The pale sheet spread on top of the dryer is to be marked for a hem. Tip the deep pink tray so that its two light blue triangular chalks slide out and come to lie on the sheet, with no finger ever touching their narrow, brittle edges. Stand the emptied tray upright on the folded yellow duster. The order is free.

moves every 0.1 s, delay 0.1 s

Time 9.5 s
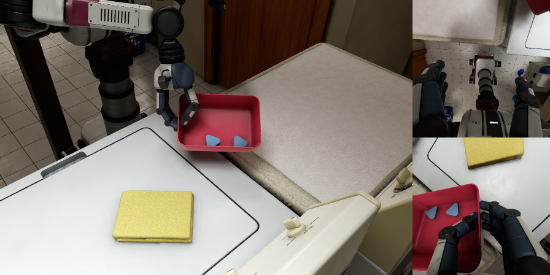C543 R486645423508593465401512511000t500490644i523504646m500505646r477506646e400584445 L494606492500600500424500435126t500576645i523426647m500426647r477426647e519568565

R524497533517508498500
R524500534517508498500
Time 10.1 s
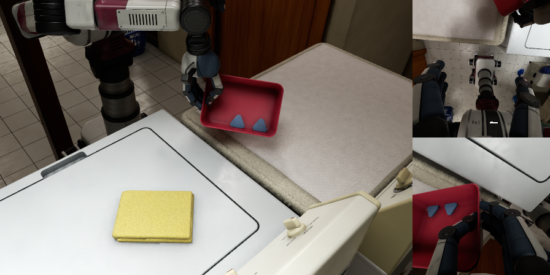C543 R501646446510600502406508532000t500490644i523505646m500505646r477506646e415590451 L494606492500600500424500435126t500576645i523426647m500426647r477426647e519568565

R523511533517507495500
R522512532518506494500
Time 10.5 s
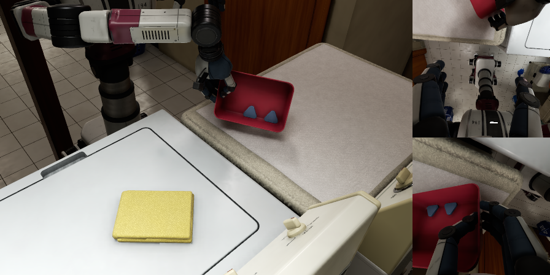C543 R511651461517595527410505543000t500490644i523505646m500505646r477505646e421598452 L494606492500600500424500435126t500576645i523426647m500426647r477426647e519568565

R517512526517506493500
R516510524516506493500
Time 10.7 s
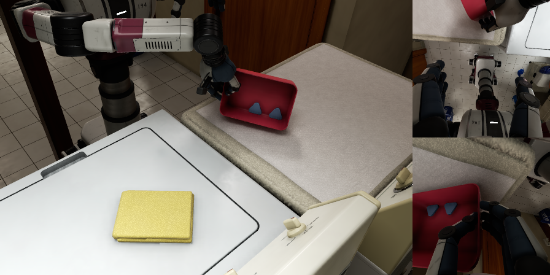C543 R515654467523590537412503548000t500490644i523505646m500505646r477505646e422603451 L494606492500600500424500435126t500576645i523426647m500426647r477426647e519568565

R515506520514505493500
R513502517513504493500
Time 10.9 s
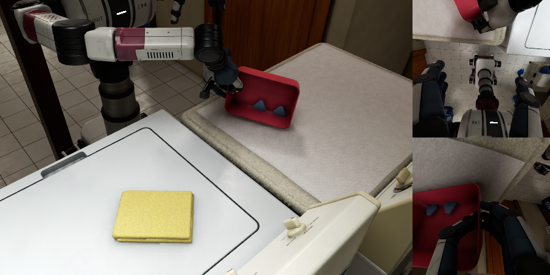C543 R519656472529584546414501552000t500490644i523505646m500505646r477505646e423607450 L494606492500600500424500435126t500576645i523426647m500426647r477426647e519568565

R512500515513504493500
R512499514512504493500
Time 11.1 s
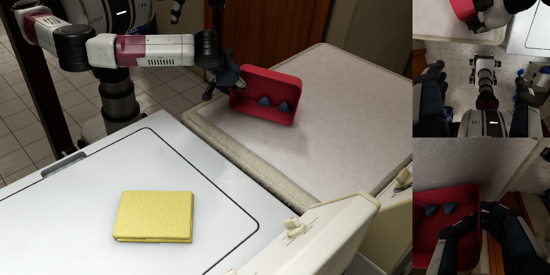C543 R522656476534578553416500554000t500490644i523505646m500505646r477505646e423611449 L494606492500600500424500435126t500576645i523426647m500426647r477426647e519568565

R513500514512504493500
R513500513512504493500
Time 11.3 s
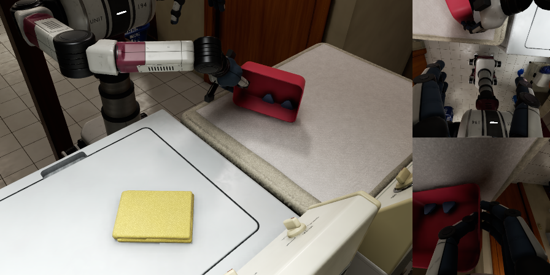C543 R525655479540571559418499557000t500490644i523505646m500505646r477505646e422615448 L494606492500600500424500435126t500576645i523426647m500426647r477426647e519568565

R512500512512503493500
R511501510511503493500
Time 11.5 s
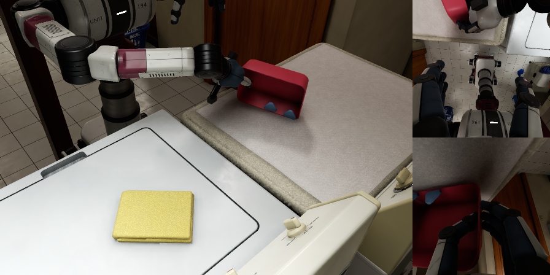C543 R528655482545563563419498559000t500490644i523505646m500505646r477505646e422619448 L494606492500600500424500435126t500576645i523426647m500426647r477426647e519568565

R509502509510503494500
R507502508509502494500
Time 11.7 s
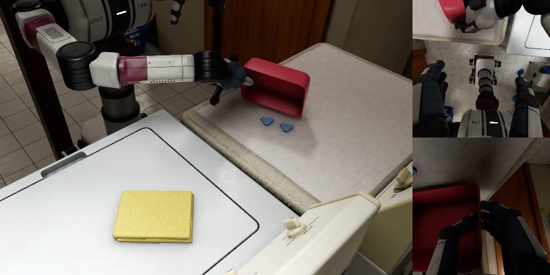C543 R530656484549556567420497560000t500490644i523506646m500505646r477505646e422623448 L494606492500600500424500435126t500576645i523426647m500426647r477426647e519568565

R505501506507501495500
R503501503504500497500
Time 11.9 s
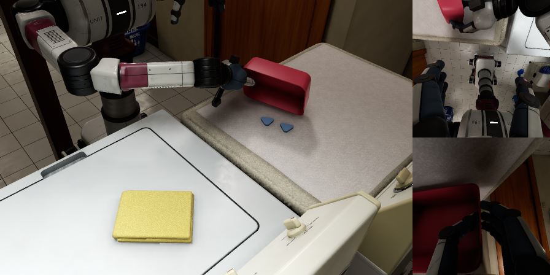C543 R532656486552549570421496561000t500490644i523506646m500505646r477505646e422627447 L494606492500600500424500435126t500576645i523426647m500426647r477426647e519568565

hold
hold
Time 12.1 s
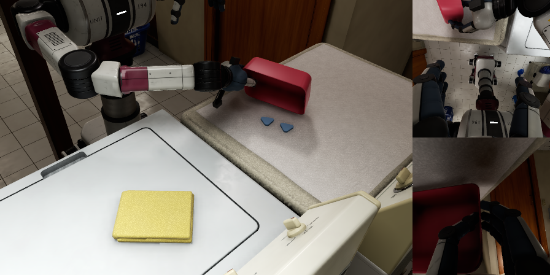C543 R532656486552547571421496561000t500490644i523506646m500505646r477505646e422629448 L494606492500600500424500435126t500576645i523426647m500426647r477426647e519568565

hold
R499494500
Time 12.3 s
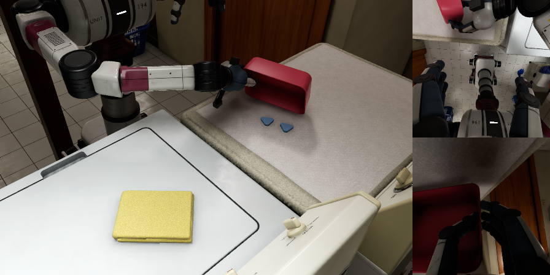C543 R532656486552547571421496561000t500490644i523506646m500505646r477504646e422629448 L494606492500600500424500435126t500576645i523426647m500426647r477426647e519568565

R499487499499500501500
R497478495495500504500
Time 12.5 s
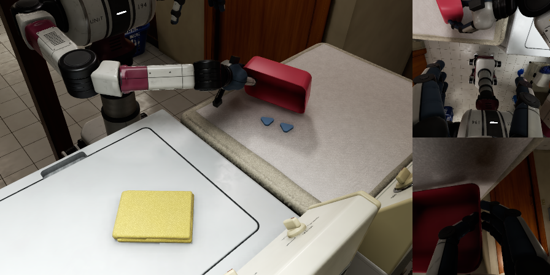C543 R532654486552547571421496561000t500490644i523506646m500505646r477504646e422628448 L494606492500600500424500435126t500576645i523426647m500426647r477426647e519568565

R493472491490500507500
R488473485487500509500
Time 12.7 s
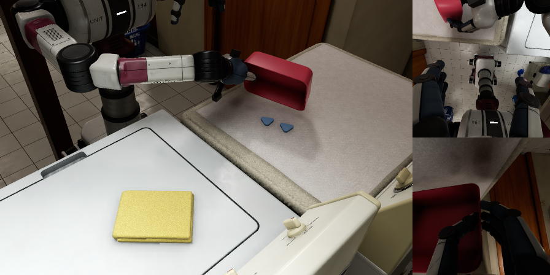C543 R531649485550552569421496561000t500490644i523506646m500505646r477504646e422624448 L494606492500600500424500435126t500576645i523426647m500426647r477426647e519568565

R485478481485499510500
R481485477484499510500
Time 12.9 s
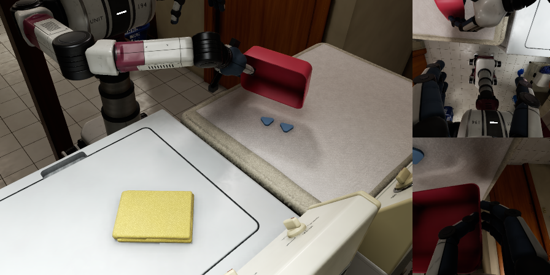C543 R528644481546563563421496562000t500490644i523506646m500505646r477504646e422616448 L494606492500600500424500435126t500576645i523426647m500426647r477426647e519568565

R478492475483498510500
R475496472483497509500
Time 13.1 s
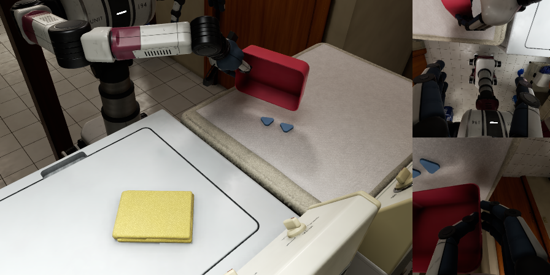C543 R524641476541573555421498561000t500490644i523506646m500505646r477505646e421608449 L494606492500600500424500435126t500576645i523426647m500426647r477426647e519568565

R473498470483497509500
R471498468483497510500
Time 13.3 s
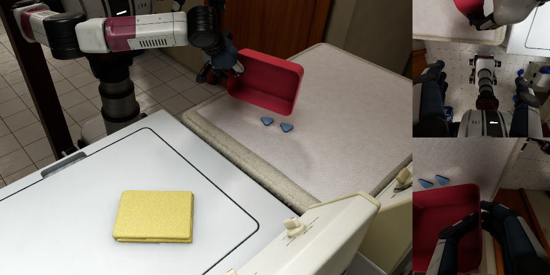C543 R518641469534582546420500560000t500490644i523506646m500505646r477505646e420603449 L494606492500600500424500435126t500576645i523426647m500426647r477426647e519568565

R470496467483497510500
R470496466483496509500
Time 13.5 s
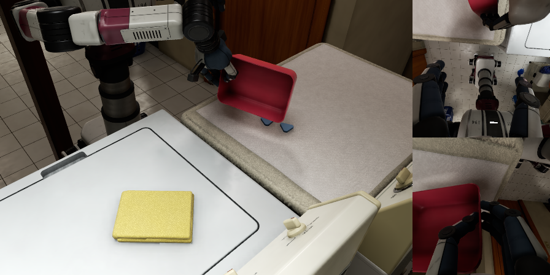C543 R511641462527589536418501558000t500490644i523506646m500505646r477505646e417599448 L494606492500600500424500435126t500576645i523426647m500426647r477426647e519568565

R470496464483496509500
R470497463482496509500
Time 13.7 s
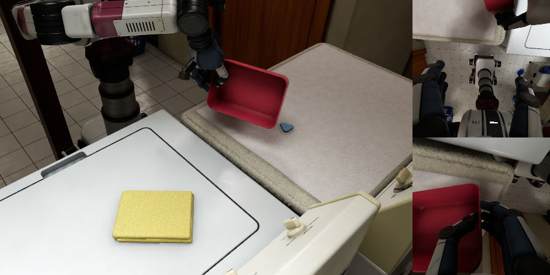C543 R504640454520595525417503555000t500490644i523506646m500505646r477505646e415595448 L494606492500600500424500435126t500576645i523426647m500426647r477426647e519568565

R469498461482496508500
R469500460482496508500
